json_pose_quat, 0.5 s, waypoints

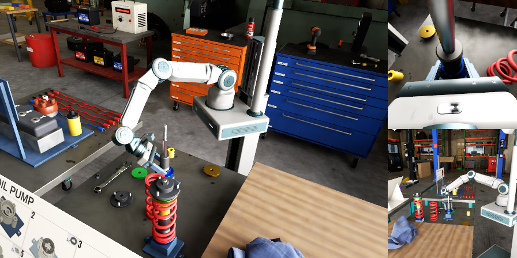R 488 343 103, -69 33 -64, 43 90 0, 53. Base. Camera 773 1217 868, -36 -77 -52, -92 38 7
{"arm": {"position": [0.488, 0.343, 0.103], "rotation": [0.415, -0.201, -0.882, -0.095], "gripper": 0.053}, "base": [0.000, 0.000, 0.000]}

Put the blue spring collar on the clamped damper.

{"arm": {"position": [0.487, 0.342, 0.102], "rotation": [0.359, -0.485, -0.763, -0.229], "gripper": 0.047}}
